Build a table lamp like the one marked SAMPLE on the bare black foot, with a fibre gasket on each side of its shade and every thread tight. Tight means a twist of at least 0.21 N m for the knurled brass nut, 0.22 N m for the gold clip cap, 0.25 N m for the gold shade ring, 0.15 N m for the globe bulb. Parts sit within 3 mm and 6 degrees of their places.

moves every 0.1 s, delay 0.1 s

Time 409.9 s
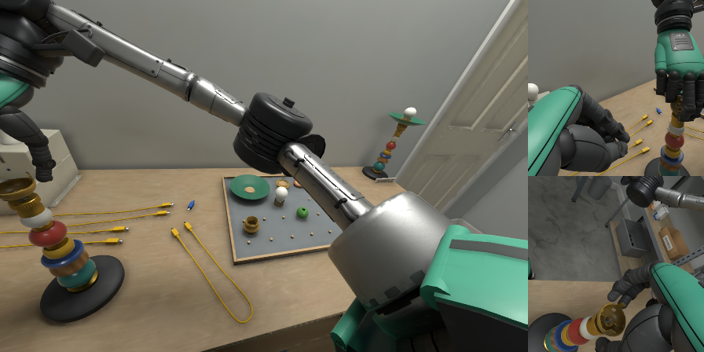C534 R421549301500600500464500407043t515518624i524576626m506576625r490540566l479539560e504524317 L382537280558579520500525403000t514457624i522448626m504448625r488449622l472447609e389555190 E459524

hold
R500499499
hold
Rt500504500i500495500m500496500
Rt500505500i500494500m500495500
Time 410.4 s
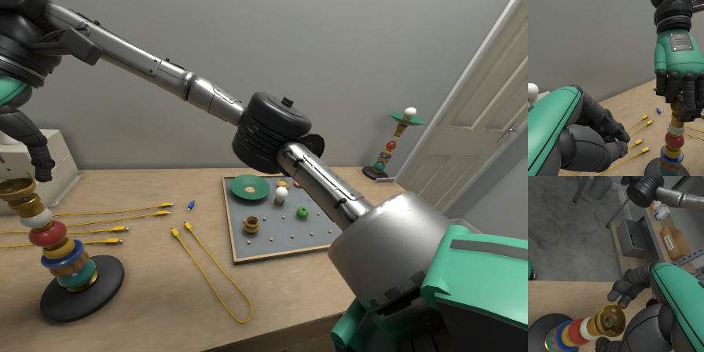C534 R421549301500600500464500407043t515518624i524576626m506576625r490540566l479539560e504524317 L382537280558579520500525403000t514457624i522448626m504448625r488449622l472447609e389555190 E459524

R500499500i500494500
Rt499500500i500499500m501500500
Rt500504499i499497499m500498499r500500499l500500499
Rt500510498i499495499m500496499r500500497l501500497
Rt500507499i499496499m500497499
Rt500507499m500497499r500500497l501501497
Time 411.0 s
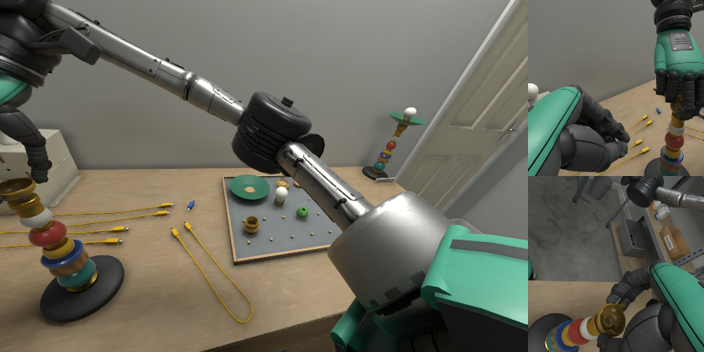C534 R421549301500600500464500407033t515523624i524570625m506571625r490540564l479539558e504524317 L382537280558579520500525403000t514457624i522448626m504448625r488449622l472447609e389554190 E459524

Rt501508499i500496499r500500497l501501497
Rt501509498i500494499m500496499r500500497
Rr500500497l500500498
R501499500500501501500m500495499r500500497l500500498
R501499500500508501500
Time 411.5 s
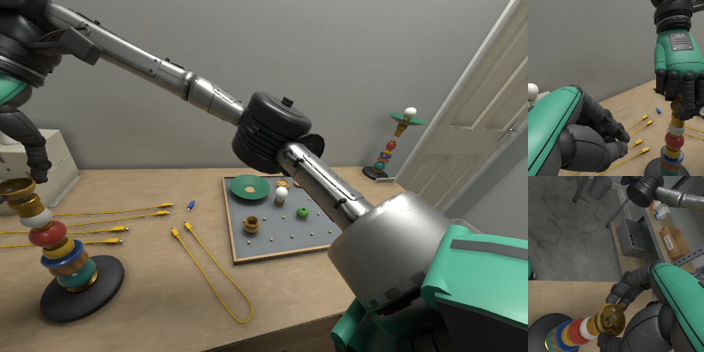C534 R421549301500600500464500407032t515523624i524570625m507571625r490540560l479540554e504524317 L382537280558579520500525403000t514457624i522448626m504448625r488449622l472447609e389555190 E459524

R501499500500517500500r500501498l500501498
R500500500500535499500e532495516
R500500499501551500500
R501500499501557500500t501511498i499494499r499501499l500501499
R501501500500556500500t501513498i499493499m499494499e533475505
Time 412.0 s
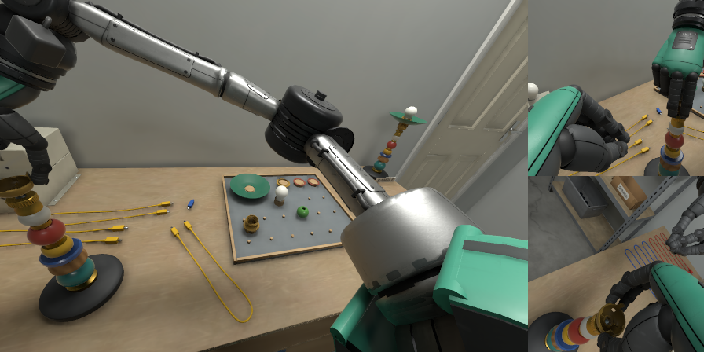C534 R421548301501600501413501452032t515523624i524569625m507570625r490541557l479541552e520519324 L382536279558579520500525403000t514457624i522448626m504448625r488449622l472447609e389554190 E459524

R500501500500555501500t502514497m499494498
R500501500501554501500t502513497r500501499
R500502500501554500500t502511498i499494499
R500502500500557500500t501509499m500496499r500502499e484466479
R500502501501560500500i499495498
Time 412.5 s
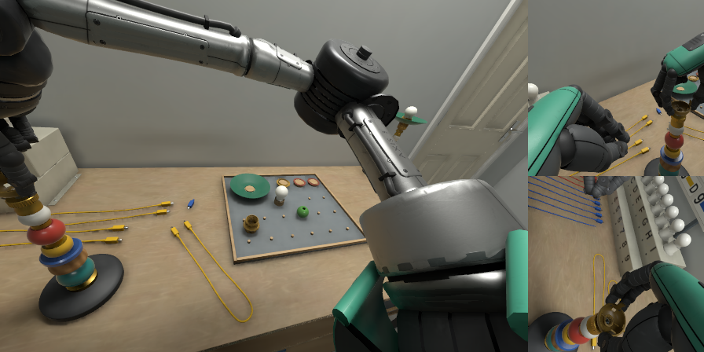C534 R421548300500600499412500548031t515523624i524569626m506570625r490542556l478542551e523503318 L382536279558579520500525403000t514457624i522448626m504448625r488449622l472447609e389554190 E459524

R500502501501561499500t501508499i499495499e462474467
R500502501501561499500t501508498i499496499m500497499
R500502501501561499500t501507498
R500502501501561499500
R500501500501560499500t501511498i499496499e451518468
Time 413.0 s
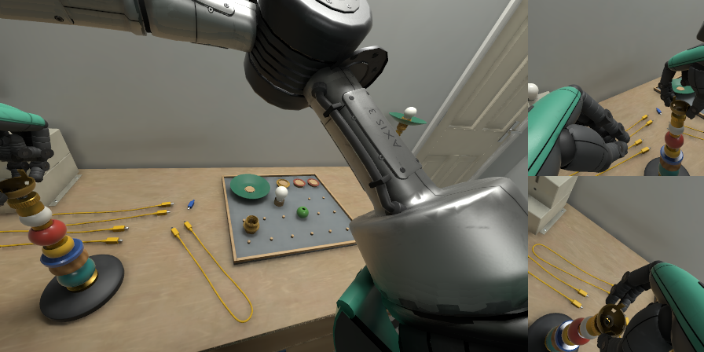C534 R420548301499600499493501600032t515522624i524569625m506570624r490543556l478542551e506496305 L382537279558579520500525403000t514457624i522448626m504448625r488449622l472447609e389554190 E459524

R500501499501553498500t502515497i499495499m500495499
R501502499500538498500i499494499
R501502500500523499500
R501501500t503514497
hold
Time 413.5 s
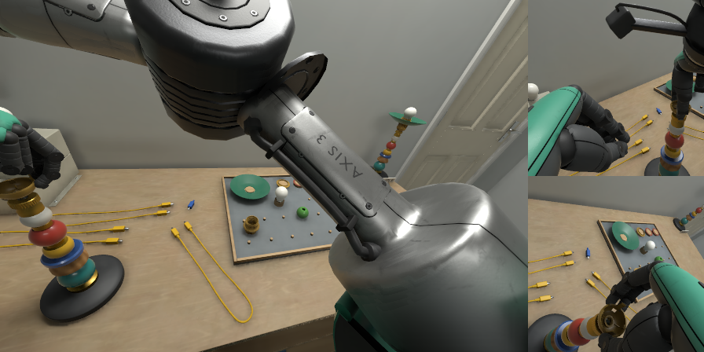C534 R420548301499600501560500580031t514523624i524569625m506570625r490543556l478542551e489501290 L382537280558579520500525403000t514457624i522448626m504448625r488449622l472447609e389554190 E459524

Rt503513498
hold
R501501499499498499500t502509499i499496499m500497499
R501501500499491499500t500503500i500499500m500499500
R501502500499480499500t500499500i500501500m500501500e512501518
R501501500499462500500i500501500m500502500
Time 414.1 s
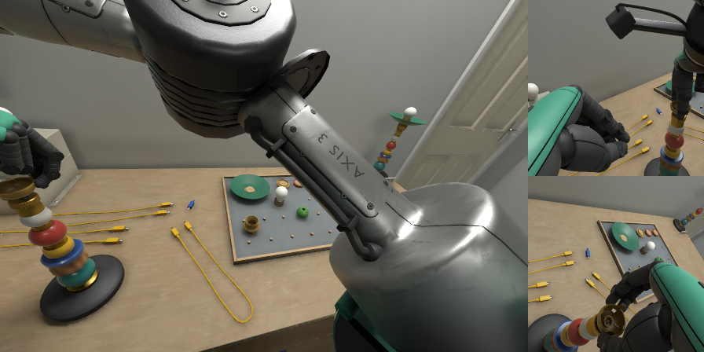C534 R420548301500600500553500585033t515522624i524569626m506570625r490543556l478542551e491501293 L382537279558579520500525403000t514457624i522448626m504448625r488449622l472447609e389554190 E459524

R501500500499447500500t499498499i500502500m500503500e537488533
R502499500500441500500t499498500i500503500m500503500
R502499499500440500500t499497500i500504500m500503500
R501500499499439500500
R500500500499439499500t500499500i500504500m500502500r500498504l500499503
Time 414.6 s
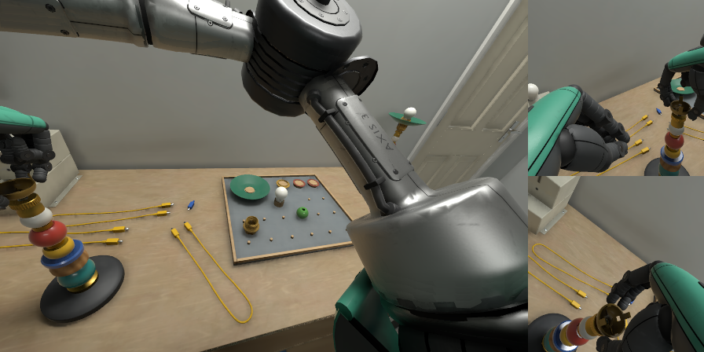C534 R420549301500600501469499595039t515519624i524573626m506574625r490543556l478542551e508499308 L382537280558579521500525403000t514457624i522448626m504448625r488449622l472447609e389555190 E459524

R500499500499439500500i500502500r500499503e536525530
R500499500499440500500r500498507l500498506
R501499500499442500500e519531520
R500499500498444500500r500500504l500500503
R500499500498445500500r500500502l501500502e496527507
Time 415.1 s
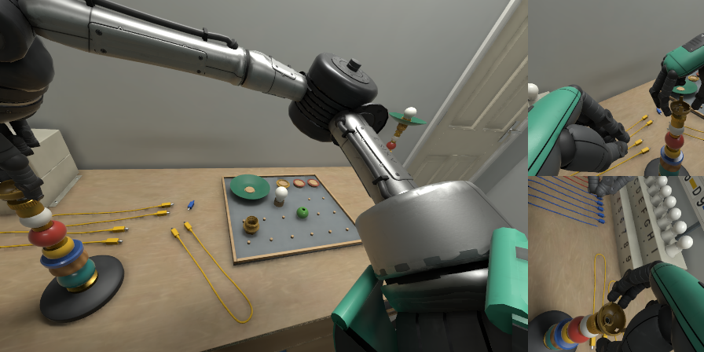C534 R421548301501600501400501506043t514518624i524576626m506576625r490541563l478539557e524515324 L382537280558579520500525403000t514457624i522448626m504448625r488449622l472447609e389554190 E459524

R499499501498446501500r500500502e484522501
R499499500498445500500
R499499500499442500500l500500501
R500500499499449500500r500500501e459508482
R500500499498464500500
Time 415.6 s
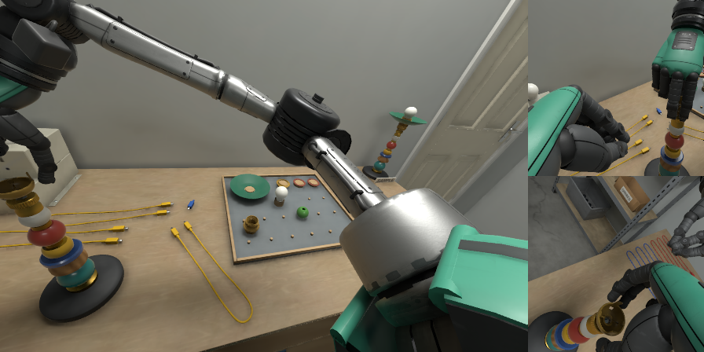C534 R421548301500600501442501419043t514518624i524576626m506576625r490541565l479539559e509523320 L382537279558579520500525403000t514457624i522448626m504448625r488449622l472447609e389554190 E459524

R500499499499480500500
hold
hold
hold
hold
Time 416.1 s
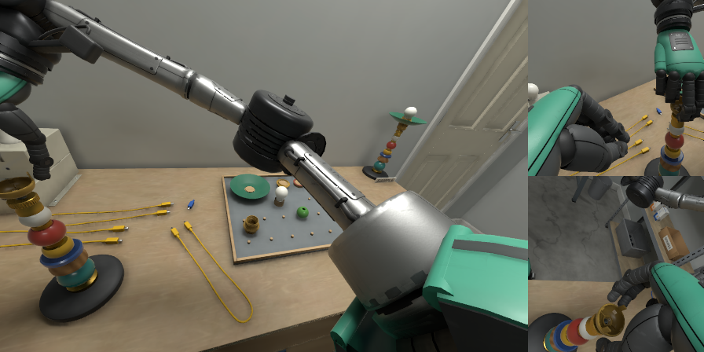C534 R421548301500600500464500407043t514518624i524576626m506576625r490541566l478539559e504523317 L382536279558579520500525403000t514457624i522448626m504448625r488449622l472447609e389554190 E459524

R500500500500500499500t501503500i500496500m500497500
R501501500500501499500t501505500i500494500m500496500
R501501500500509500500m500496500
R500500500500519500500t500504500i500497500m500496500
R501500500501537500500t500503500i500498500m500499500e533495517
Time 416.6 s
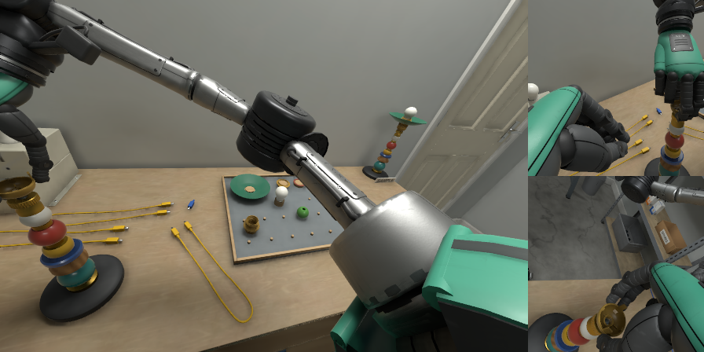C534 R421549301500600500456500410034t515522624i524571626m506572625r490541566l478539559e506524318 L382537279558579520500525403000t514457624i522448626m504448625r488449622l472447609e390554190 E459524

R501500499501552500500t500508499i499495499m500498500r500500497l501500498
R501500499500557500500t501507498m500498499e540480512
R501500499500556501500t502508499m500496499r500500497l501500497
R500500499501555501500t503507499r500500497
R500500500501555501500t503510498i499493498m500494498l500500498
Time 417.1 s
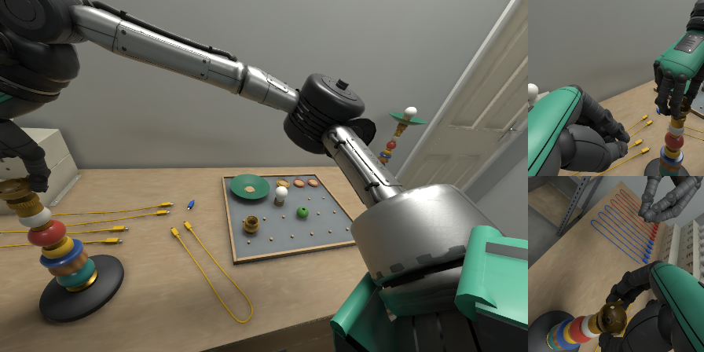C534 R421549301501600500400501492031t514524624i524570625m506570625r490541562l479539556e525513323 L382537279558579520500525403000t514457624i522448626m504448625r488449622l472447609e389554190 E459524

R500500500501557500500m500494499r500500497l500500498e493464483
R500500500501559500500t502509498i499494499m500495499r500500497l500500498
R500500500502560500500t502508498m500496499l500501498
R500500500502561500500r500501497l500501498e462476467
R500500500502561500500t502508499m500497499l500501498
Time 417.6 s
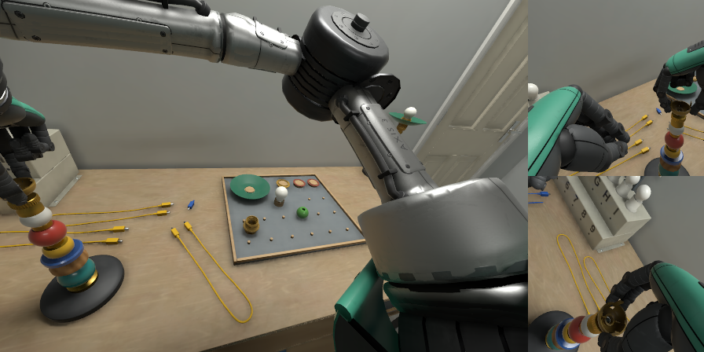C534 R421549301500600499445501583030t515524624i524569625m506569625r490541558l479540553e514498312 L382537280558579520500525403000t514457624i522448626m504448625r488449622l472447609e389554190 E459524

R501500500502561499500t502508499i499496499l500501498e453492461
R500499500502561499500r499501499
R500499499501560499500e453521470
R501500499501550499500t501507499m500498500r500501499e462521474
R501501500501535498500t502507499i500496499r500501500
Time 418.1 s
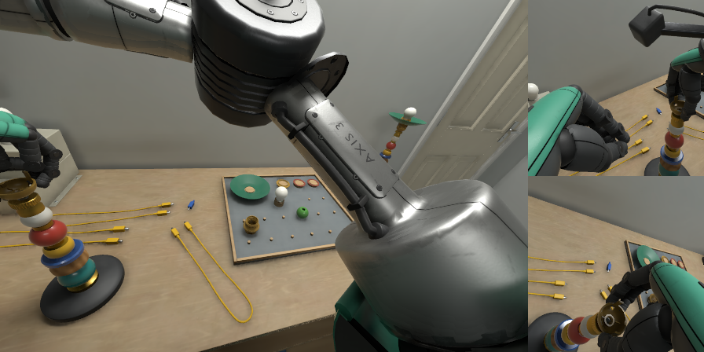C534 R421549301500600499539501592031t515524624i524569625m506570625r490542557l478541551e495500298 L382537280558579520500525403000t514457624i522448626m504448625r488449622l472447609e389555190 E459524

R501500499501519499500t502506499l501500501
R501499499500507500500r500500501
Ri499497500
Rt501505499m500499499r500499501l500500501
Rt501504499r500500501l500499501
R501499500500497500500t500503500i500498500m500499500l500500501
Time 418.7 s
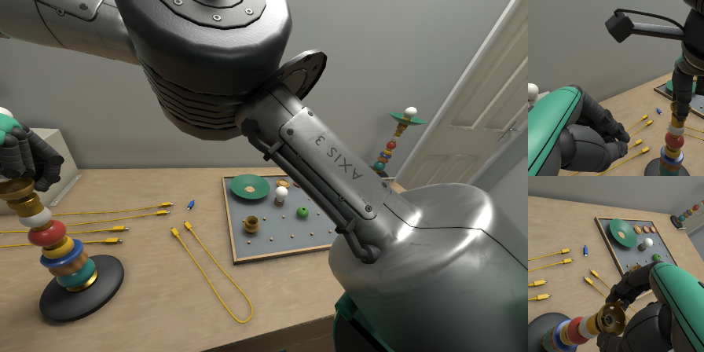C534 R421549301501600500560500580031t516523624i524569626m506569625r490542558l479541552e489501290 L382537279558579520500525403000t514457624i522448626m504448625r488449622l472447609e389554190 E459524

R501499501500490500500t500501500i500499500m500499500l501500500
R500499501500478500500t500499500i500501500m500500501r500500499l500501499e513502520
R500499501499461500500t500499500i500502500m500502500
R500500501499447501500t499498500i500502500m500503500e537487532
R501499500499441501500t499498500i500503500m500503500
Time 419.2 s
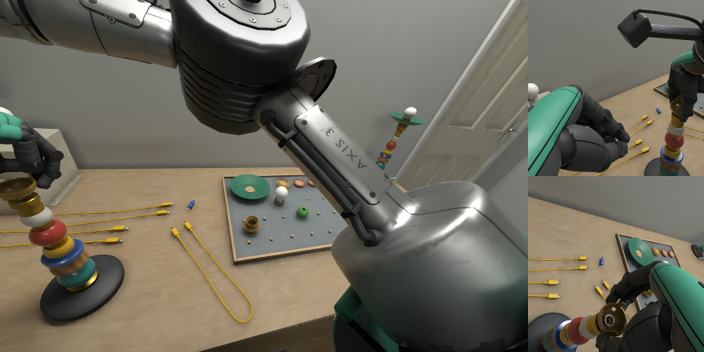C534 R421549301501600500531500595034t516521625i524570626m506570626r490542558l478542552e495501297 L382537279558579520500525403000t514457624i522448626m504448625r488449622l472447609e390554190 E459524

R502499500499440500500t499496500i500505500m500505500r500500502l501499502
R501499500499440500500t499496500r500498503l501498503
R500500500499439500500t500498500r500498506l500499502
R500500500499439500500r500499505l501498503e538524530
R501499500498440501500t500501500r500500504l501498503
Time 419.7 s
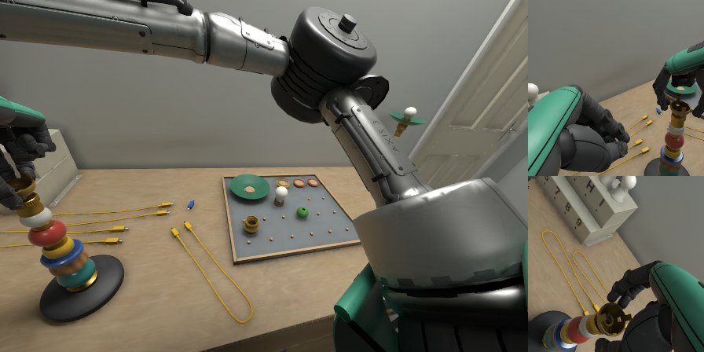C534 R421549301502600500421501562044t515517625i524576626m506576625r490540562l478540555e520505319 L382537279558579520500525403000t514457624i522448626m504448625r488449622l472447609e389554190 E459524

R500498499498442501500r500500502
R500499500498445500500r500500502l500500502
R500500500498446500500e494526506
R499500500498446500500
R499499500498445500500l500500501e470518493
